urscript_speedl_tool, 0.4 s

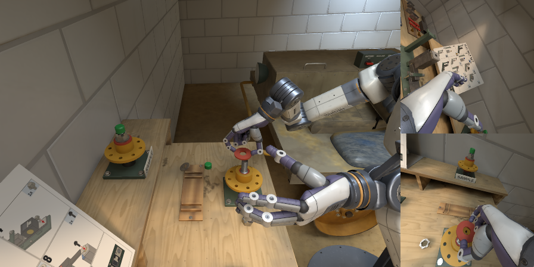R 114 489 601, -7 95 -31, -94 4 34, 30, tips 16 16 108, 16 77 108, 6 45 64, -10 43 56, -22 41 51. L 88 288 302, -84 -15 51, 53 -14 83, 96, tips 15 12 123, 21 -106 124, 4 -106 125, -13 -107 122, -28 -104 102. Base. Camera 658, -2 56 83, 100 4 0

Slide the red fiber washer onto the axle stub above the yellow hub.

speedl(in_tool([-0.013, -0.022, 0.020, -0.07, 0.05, -0.15]), a=5) # right
rq_move(215) # right
set_thumb([0.000, 0.000, 0.000]) # right
set_index([0.000, 0.000, 0.000]) # right
set_middle([0.000, 0.000, 0.000]) # right
set_ring([0.000, 0.000, 0.000]) # right
set_little([0.000, 0.000, 0.000]) # right
speedl(in_tool([0.000, 0.000, 0.000, 0.00, 0.00, 0.00]), a=5) # left
rq_move(0) # left
set_thumb([0.000, 0.000, 0.000]) # left
set_index([0.000, 0.000, 0.000]) # left
set_middle([0.000, 0.000, 0.000]) # left
set_ring([0.000, 0.000, 0.000]) # left
set_little([0.000, 0.000, 0.000]) # left
set_base([0.000, 0.000, 0.000])
